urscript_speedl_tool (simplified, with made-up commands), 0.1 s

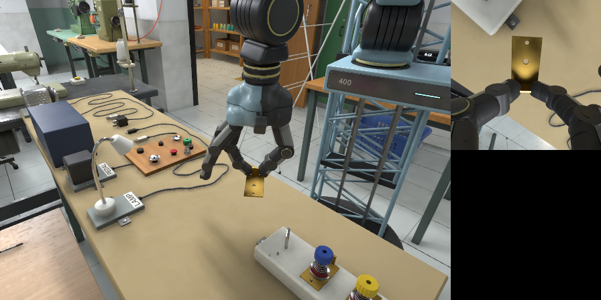R 59 297 464, 0 100 5, -99 -1 14, 9, tips 0 -18 174, 30 95 176, 0 14 177, -30 95 176. Camera 438, 0 49 87, 100 0 0

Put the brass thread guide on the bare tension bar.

speedl(in_tool([0.119, -0.173, -0.021, -0.09, -0.10, 1.29]), a=5)
rq_move(255)
set_thumb([0.000, 0.000, 0.000])
set_index([0.000, 0.000, 0.000])
set_middle([0.000, 0.000, 0.000])
set_ring([0.000, 0.000, 0.000])
